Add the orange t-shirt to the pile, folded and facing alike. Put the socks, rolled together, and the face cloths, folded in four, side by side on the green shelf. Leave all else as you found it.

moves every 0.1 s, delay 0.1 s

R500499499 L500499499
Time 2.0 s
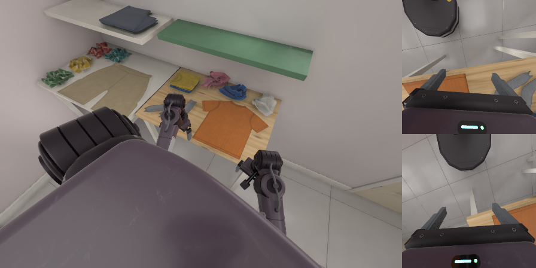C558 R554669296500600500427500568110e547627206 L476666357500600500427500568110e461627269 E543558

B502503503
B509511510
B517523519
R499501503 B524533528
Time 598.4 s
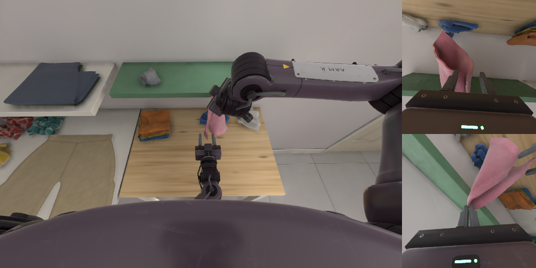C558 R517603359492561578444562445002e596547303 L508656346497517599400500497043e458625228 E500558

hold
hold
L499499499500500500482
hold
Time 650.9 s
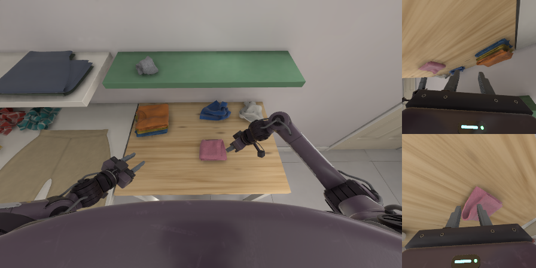C558 R539675337464593510430481431037e601608266 L435653315535558574423472558044e371552245 E500558

R498500495503483493500e502488518
R498500495503484492500e502486519
R499499495503484492500e501485520
R498499495502484492500e499488518
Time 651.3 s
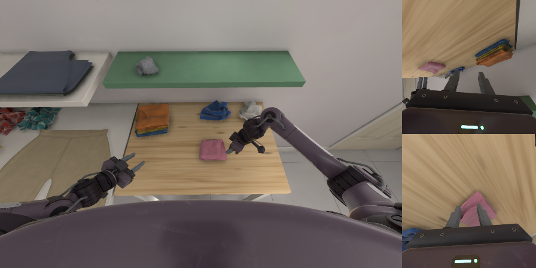C558 R538675335473596506449491415037e603602273 L435653314535558574423472558044e371552245 E500558

R498500495502483493500e497489518
R498500495503483493500e497489516
R498500495503484492500e496488516
R498500495503484492500e494491515
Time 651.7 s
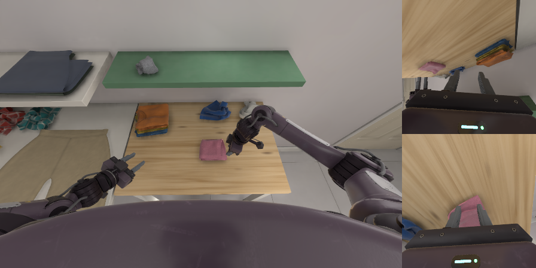C558 R538675333483598504472500404037e603596280 L435653314535558574423472558044e371552246 E500558

R498500496503484493500e493491515
R498500496502484493500e493490515
R499500497502485493500e493489515
R499500496502488495500
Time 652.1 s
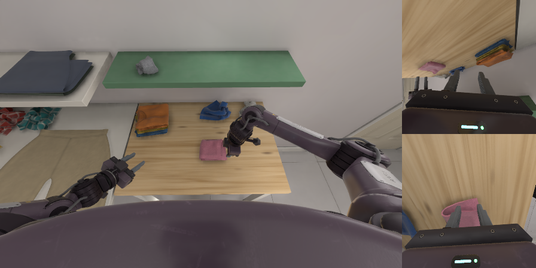C558 R536675332494600506496505400037e600592287 L435653314535558574423472558044e371552245 E500558

R499501496501492496500e496495508
R499502496501496498500e496497505
R499504497e498500501
R499506496
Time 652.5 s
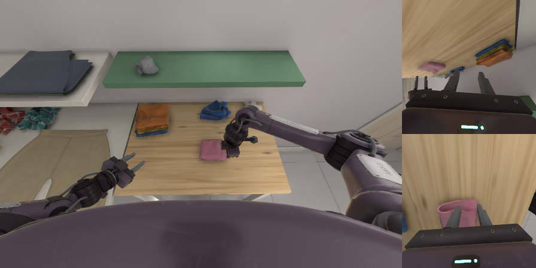C558 R536676331499600507510507401037e599589290 L435653314535558574423473558044e371552245 E500558

R499507497
R499507497
R499507497
R499507497
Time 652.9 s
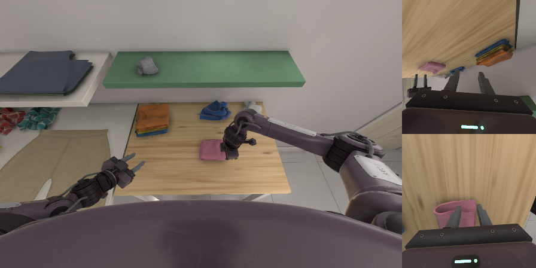C558 R535679330499600507510507401037e598591290 L435653314535558574423472558044e371552245 E500558

R500507498
R500506498
R500506498
R500506498
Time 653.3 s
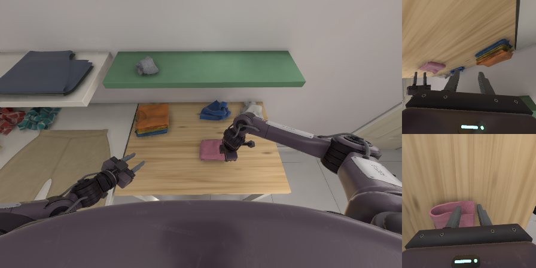C558 R534682329499600507510507401037e597592289 L435653314535558574423472558044e371552245 E500558

R500504498
R501502498
hold
hold
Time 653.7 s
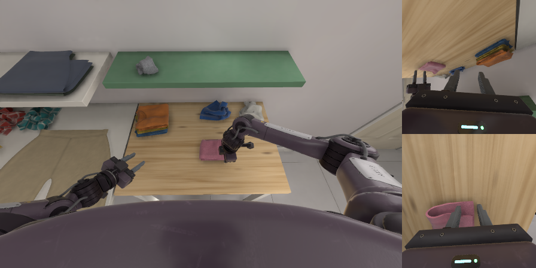C558 R534684329499600507510507401037e597593289 L435653314535558574423472558044e371552245 E500558

hold
hold
hold
R501499500
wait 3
R500502501
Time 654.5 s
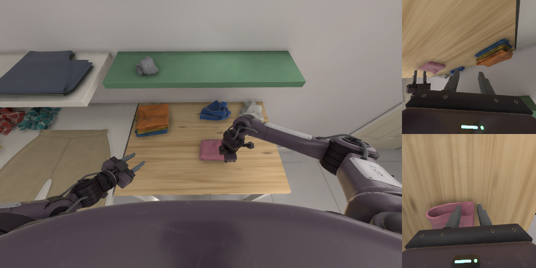C558 R534684329499600507510507401037e597593289 L435653314535558574423472558044e371552245 E500558

R500505502
R500506501
R500505500
R501503500
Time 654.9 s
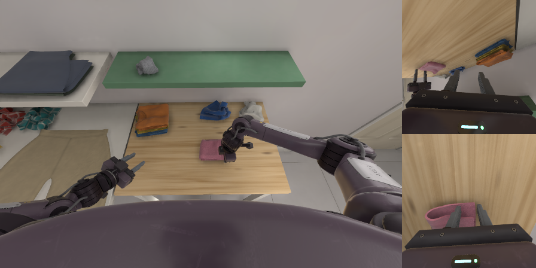C558 R534687330499600507510507401037e596593289 L435653314535558574423472558044e371552245 E500558

hold
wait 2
R501500499
R501501499
R501502499
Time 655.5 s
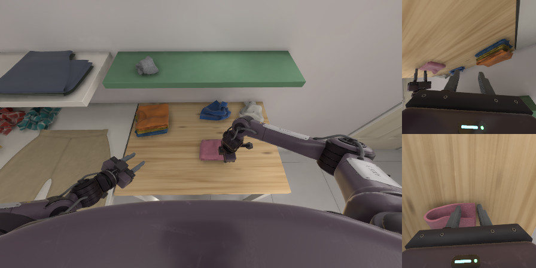C558 R534687330499600507510508401037e596594289 L435653314535558574423472558044e371552245 E500558

R500503499
hold
R501502499
hold
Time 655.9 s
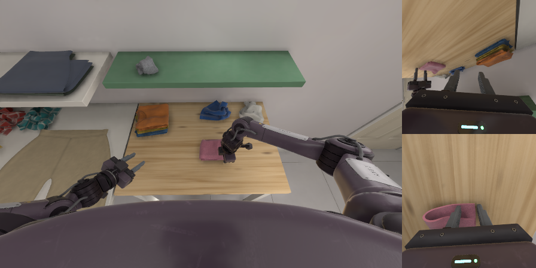C558 R534688330499600508510508401037e596594289 L435653314535558574423472558044e371552245 E500558

hold
R502501499500500500493
hold
hold
hold
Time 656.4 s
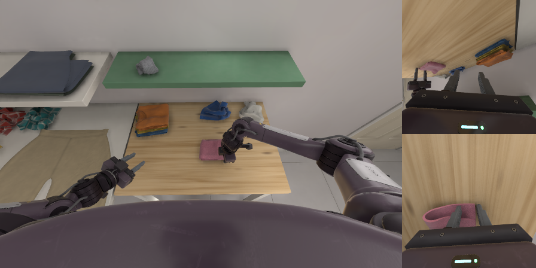C558 R534688330499600508510508401031e596594289 L435653315535558574423472558044e371552245 E500558

hold
hold
R501502498499500500493
hold
hold
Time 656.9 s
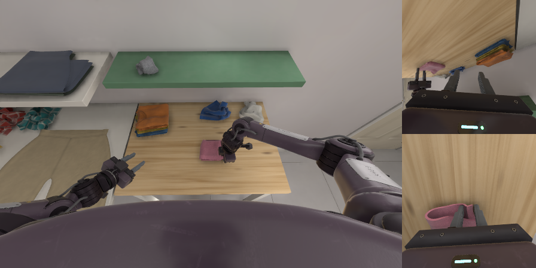C558 R534689330499600508510508401024e596594289 L435653314535558574423472558044e371552245 E500558

hold
R501502498499500500494
hold
R502502498500499499493
hold
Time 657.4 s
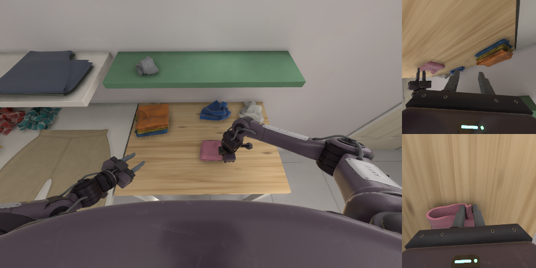C558 R534688330498600507510508401018e596594289 L435653314535558574423472558044e371552245 E500558

R502503497499500500496
hold
R502502497
hold
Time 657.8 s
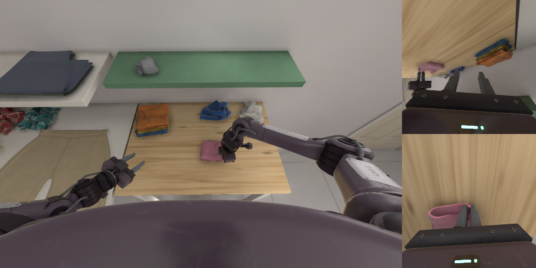C558 R534688330498600508510508401008e596594289 L435653314535558574423472558044e371552245 E500558

hold
hold
hold
R502502497
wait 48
R500495498501500499500 L502500499500500500506
R499486498502500499500 L503501500501500499500
R498479500503500500500 L504501500501500498500
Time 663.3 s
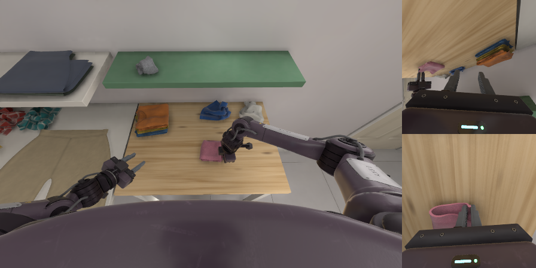C558 R533687330499600509510509401008e596594289 L435654314535557574423473558044e371552245 E500558

R497475502503500500500 L505501500501501498500
R496472502504501499500 L505501500501501498500
R496470503504501499500 L505502501501501498500
R496468504505500499500e501483511 L505502501501501498500
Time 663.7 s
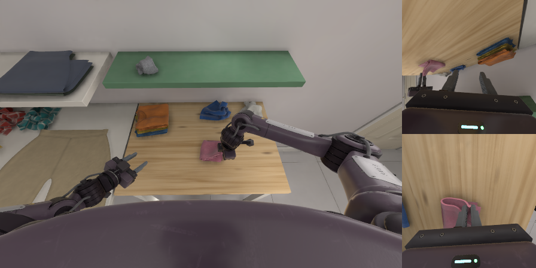C558 R532675331500599514509514401008e597591290 L437654315538555574423474558050e371556242 E500558

R495467504505500500500e502474516 L506502501501501498500
R494466505507500502500e505472513 L506502501501501497500
R494466505510501504500e509472508 L507502501501501497500
R494466506512500505500e512479501 L507502501501501497500
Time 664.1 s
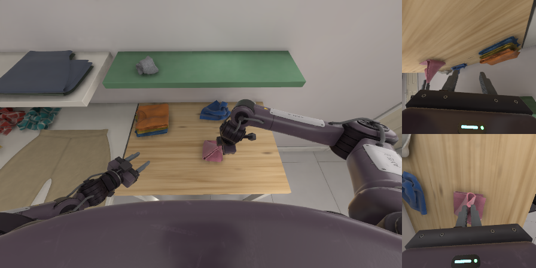C558 R529661333498597524509524403008e599582295 L439656316541552575423477559050e371561237 E500558

R493466508513500506500e512488496 L507502501501501497500
R493466510513500506500 L507503501501502497500
R493466510513500506500 L506503501501502497500
R493466511513500506500 L506503501501501498500
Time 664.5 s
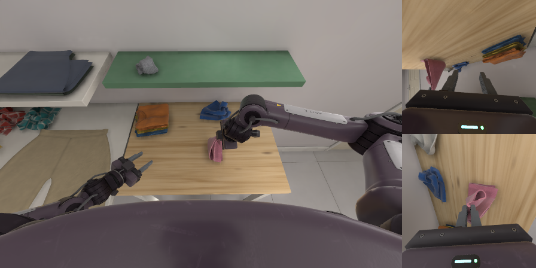C558 R525646338490590543506543410008e604574294 L442657317545549574423479560050e372566234 E500558

R494466511512500506500 L506503501501501498500
R495467510511500506500 L506502501501501497500
R496468509510500507500 L506502501501501497500
R497469509509500507500 L506502500501501498500
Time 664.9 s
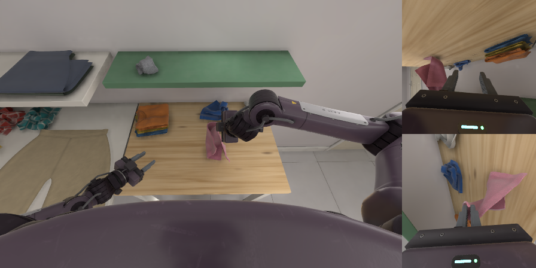C558 R523631343483580558501559419007e609571291 L444659318548546575423482561050e373570231 E500558

R497470510509499507500 L506502500501501498500
R497473509508499507495 L505502501501501498500
R498475508506500506500 L504502501501501498500
R498479506505500505500 L503501500
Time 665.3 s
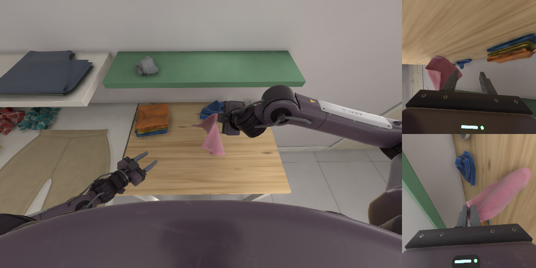C558 R521619347475570567495568427006e614569287 L446660319551543574423483562050e375575229 E500558

R498482505505500504500 L503500500501500499500
R500490503 L502500500
R501496500501500501500
hold
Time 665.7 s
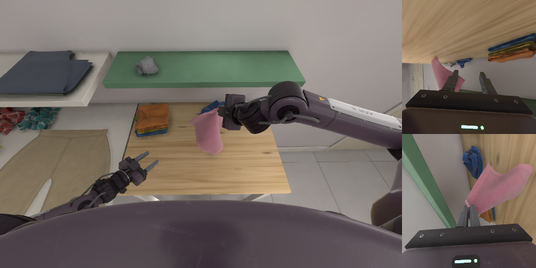C558 R520613349472565570492571430004e616567285 L447660319552542575423484562050e375577228 E500558

hold
hold
hold
hold
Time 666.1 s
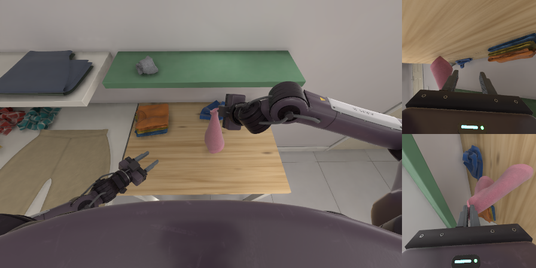C558 R520613349471565570492571430004e616567284 L447660319552542575423484562050e375577228 E500558

hold
R500500498
hold
hold
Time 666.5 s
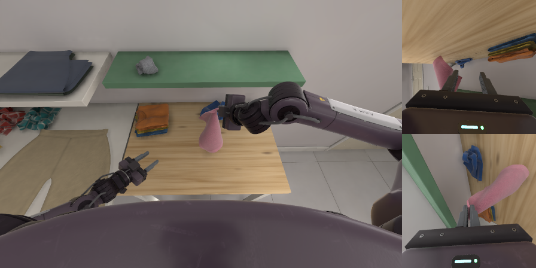C558 R520613349472565570492571430004e616567285 L447660319552542575423484562050e375577228 E500558

hold
hold
R501494499e500496500 L501495499e500496500
R501487499e500489500 L501487499e500489500
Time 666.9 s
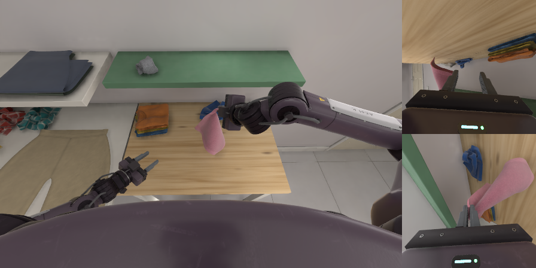C558 R520613349472565570492571430004e616568285 L447660319552542575423484562050e375577228 E500558

R501480499e499483501 L501480499e500482500
R500475499e499479502 L500475498e499476502
R500474498e499477502 L500474499e499475502
R500476498e499478501 L501477499e500479500
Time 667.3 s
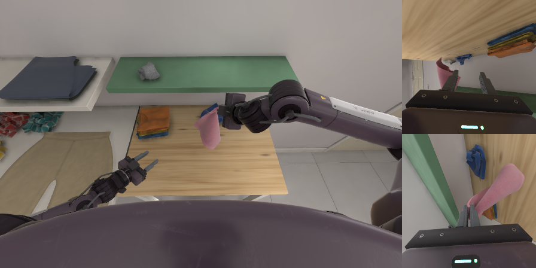C558 R520611349471565570492571431004e616569285 L447659319552542575423484562050e375577229 E500558

R501479499e500480500 L501479499e501481499
R501479499e500480500 L500479499e501481499
R501479499e500480500 L500479499e500480500
R501481499e500481499 L501482499e501483499
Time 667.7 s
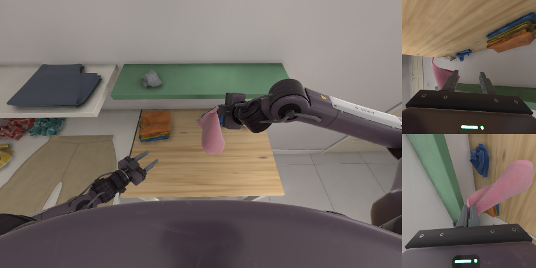C558 R520611349472565570492571430004e616568285 L447659319552542575423484562050e375576229 E500558

R501488499e501484498 L501488499e503490497
hold
hold
hold
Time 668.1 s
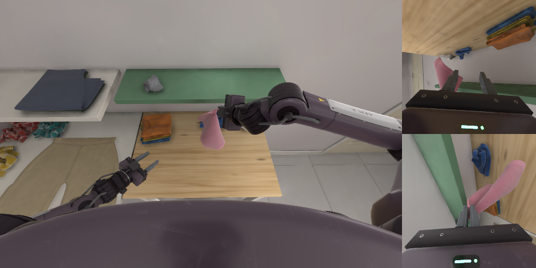C558 R520613349472565570492571430004e616568285 L447661319552542575423484562050e376577228 E500558

hold
hold
hold
hold
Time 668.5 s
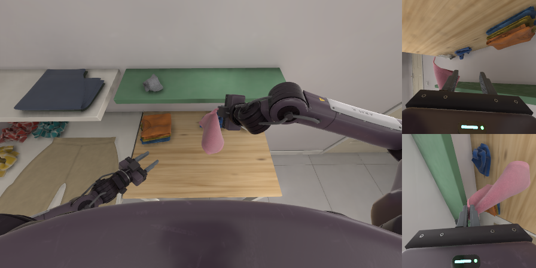C558 R520613349472565570492571430004e616568284 L447661319552542575423484562050e376577228 E500558

hold
hold
hold
hold
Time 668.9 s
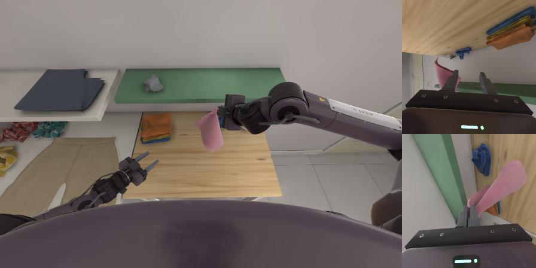C558 R520613349472565570492571430004e616568284 L447660319552542575423484562050e376577228 E500558

hold
hold
hold
hold
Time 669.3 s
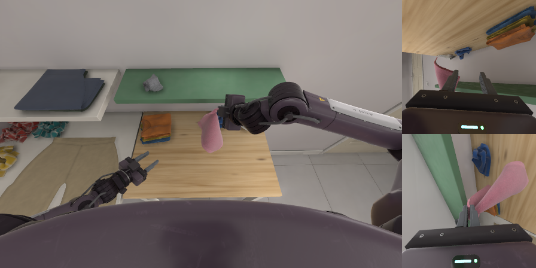C558 R520613349472565570492571430004e616568284 L447660319552542575423484562050e376577228 E500558

hold
hold
hold
hold
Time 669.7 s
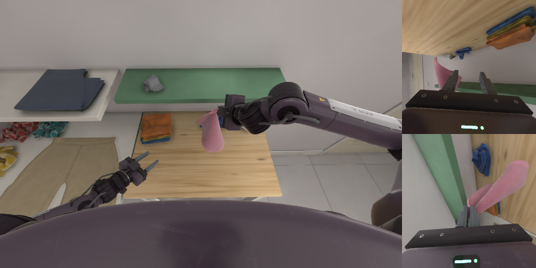C558 R520613349471565570492571430004e616568284 L447660319552542575423484562050e376577228 E500558

hold
hold
hold
hold
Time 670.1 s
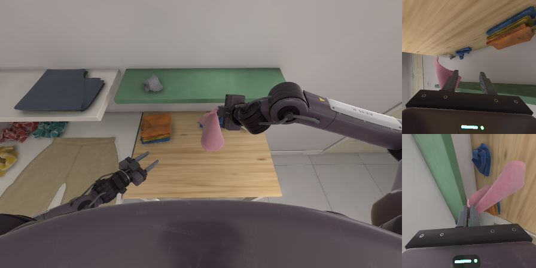C558 R520613349472565570492571430004e616568284 L447660319552542575423484562050e376577228 E500558

hold
hold
hold
hold
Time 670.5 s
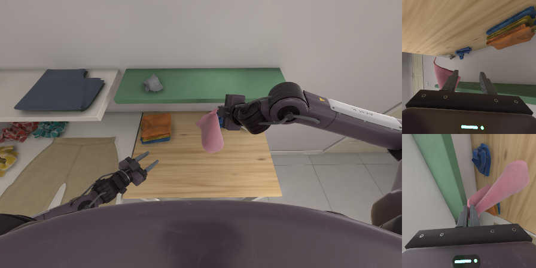C558 R520613349472565570492571430004e616567284 L447660319552542575423484562050e376577228 E500558

hold
hold
hold
hold
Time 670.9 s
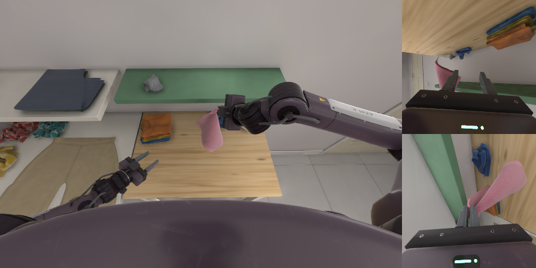C558 R520613349472565570492571430004e616567284 L447660319552542575423484562050e376577228 E500558

hold
hold
hold
hold
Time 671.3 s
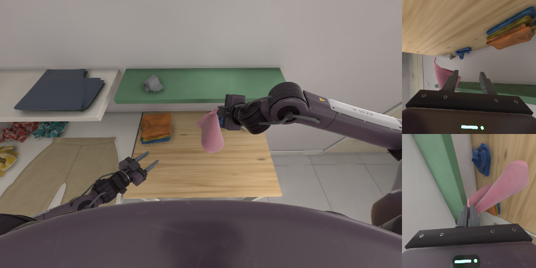C558 R520613349472565570492571430004e616567284 L447660319552542575423484562050e376577228 E500558

hold
hold
hold
hold
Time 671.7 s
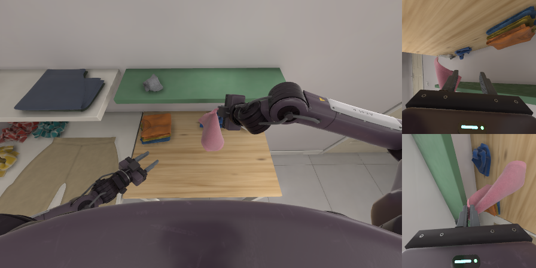C558 R520613349472565570492571430004e616567284 L447660319552542575423484562050e376577228 E500558

hold
hold
hold
hold
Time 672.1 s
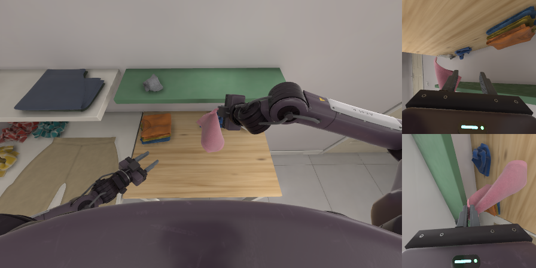C558 R520613349472565570492571430004e616567284 L447660319552542575423484562050e376577228 E500558

hold
hold
hold
hold
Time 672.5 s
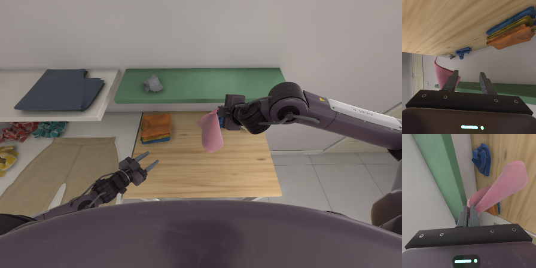C558 R520613349472565570492571430004e616567284 L447660319552542575423484562050e376577228 E500558

hold
hold
hold
hold
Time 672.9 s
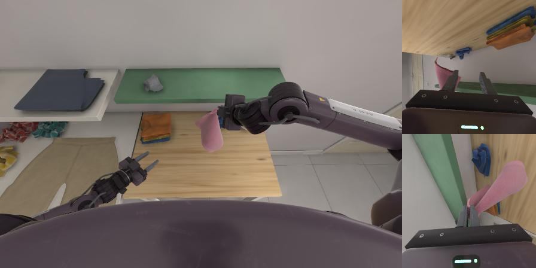C558 R520613349472565570492571430004e616567284 L447660319552542575423484562050e376577228 E500558

hold
hold
hold
hold
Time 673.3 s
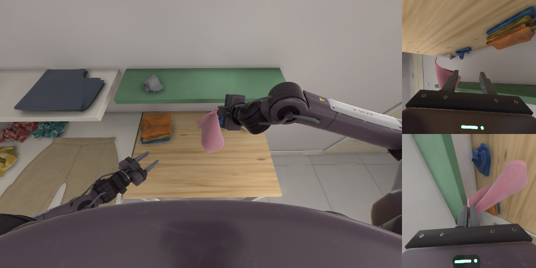C558 R520613349472565570492571430004e616567284 L447660319552542575423484562050e376577228 E500558

hold
hold
hold
hold
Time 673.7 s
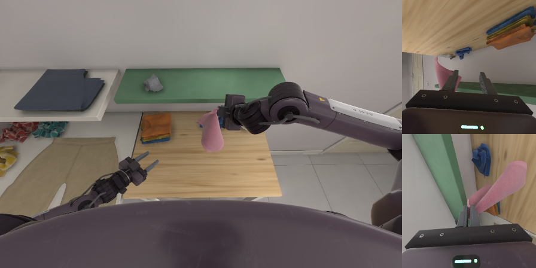C558 R520613349472565570492571430004e616567284 L447660319552542575423484562050e376577228 E500558

hold
hold
hold
hold
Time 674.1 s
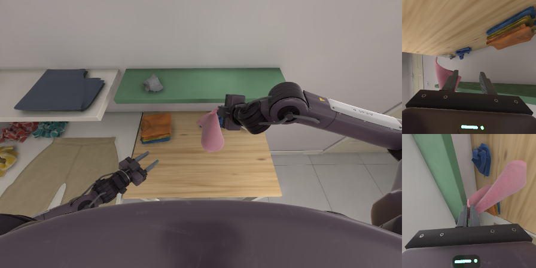C558 R520613349472565570492571430004e616567284 L447660319552542575423484562050e376577228 E500558

hold
hold
hold
hold
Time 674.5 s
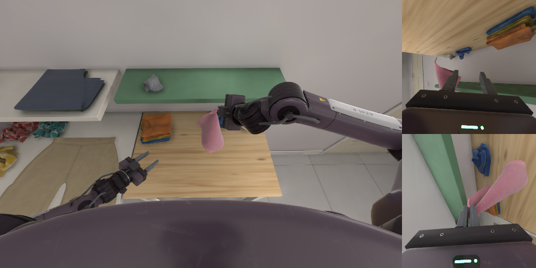C558 R520613349472565570492571430004e616567284 L447660319552542575423484562050e376577228 E500558

hold
hold
hold
R500499499501498500500 L502498500500501499497
R500499500501495500500 L505498501500502499500
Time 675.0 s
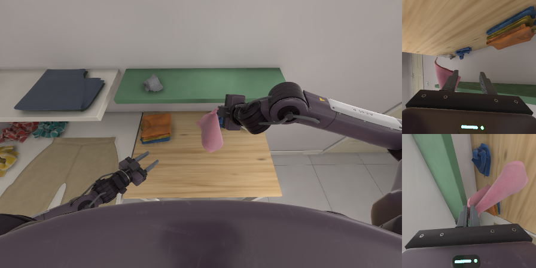C558 R520613349472565570492571430004e616567284 L447660319552542575423484562050e376577228 E500558

R501499500500493500500 L506498501500503498500
R502499500500492501500 L507497501500504498500
R501498501501492501500 L508497502500504498500
R501498501501491500500 L509497502500504498500
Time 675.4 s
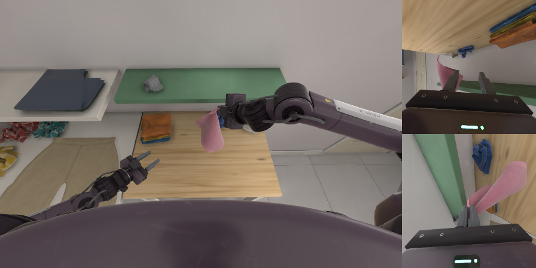C558 R520613350465565567498571430004e619567281 L449660320556541572426486565047e376577229 E500558

R501499501500490500500 L509497503500504498500
R501499501500489500500 L509496503500504498500
R501499501500488500500 L509496503501505497500
R501499502500488500500 L510496502501505497500
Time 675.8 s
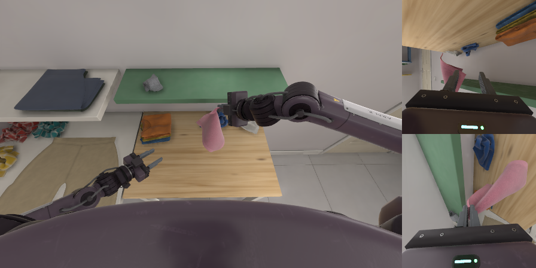C558 R520613351455565562509572431004e621566277 L453658322561539569429488570047e376579230 E500558

R500499502500488500500 L510496503500505497500
R500499502500488500500 L511496504500505497500
R500499501500487500500 L511496504500506497500
R501499501500486500500 L511496503500506497500
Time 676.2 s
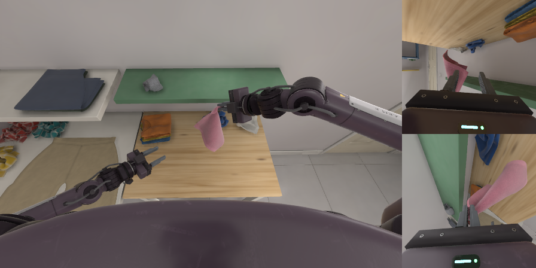C558 R520613352445565552521572433004e623565275 L457657324568535564434491575047e377582231 E500558

R501499502500486500500 L511496504501506497500
R501498502500487500500 L512496504501506497500
R500498502501487500500 L511496503500506497500
R500499502501486500500 L511496503500506497500
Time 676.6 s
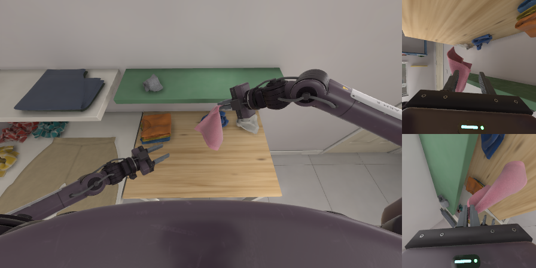C558 R520612353435565540534572439004e622564276 L462656326576531558441493581047e379586233 E500558

R501500501500486500500 L511496504500505497500
R501499501500487500500 L511496504500505497500
R500499502500487500500 L511496503500506497500
R500499502500487500500 L510496503500506497500
